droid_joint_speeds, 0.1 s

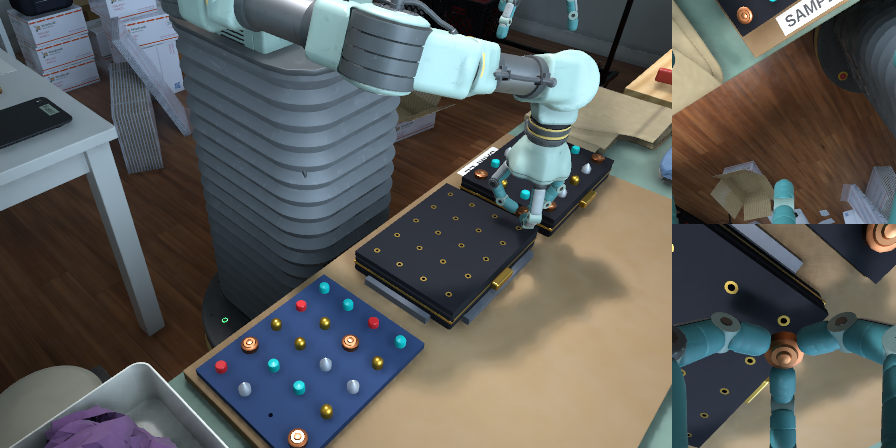R joints 91 2 -108 72 -109 86 -143, 534 39 94, 0 0 -100, 99 12 0, 21, tips 0 -18 132, 16 9 132, -17 9 132. L joints 106 65 -81 131 -116 129 -68, 343 296 304, 0 0 -100, 0 -100 0, 142, tips 0 82 147, 71 -41 147, -71 -41 147. Torso joints 332. Base. Camera 796 -679 661, -53 55 -64, 72 70 1

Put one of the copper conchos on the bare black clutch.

[-0.10, -0.02, -0.03, -0.06, -0.03, -0.08, 0.01, 0.96, 0.000, 0.000, 0.000, 0.000, 0.000, 0.000, 0.010, -0.001, -0.010, 0.00, 0.00, 0.00, 0.00, 0.00, 0.00, 0.00, 0.00, 0.000, 0.000, 0.000, 0.000, 0.000, 0.000, 0.000, 0.000, 0.000, 0.000, 0.000, 0.000, 0.00]
